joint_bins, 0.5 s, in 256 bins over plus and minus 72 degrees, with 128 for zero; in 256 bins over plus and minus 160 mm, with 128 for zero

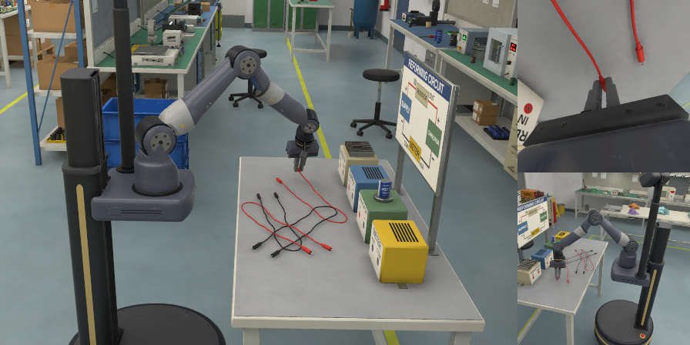R joints -23 58 68 28 53 -96, 546 299 50, -8 37 -93, -98 -22 -1, 10. Torso joints 504. Base. Camera 343 -1799 853, 2 93 -37, 100 -1 3

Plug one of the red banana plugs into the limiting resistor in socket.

125 122 132 125 116 167 0 128 128 128 128
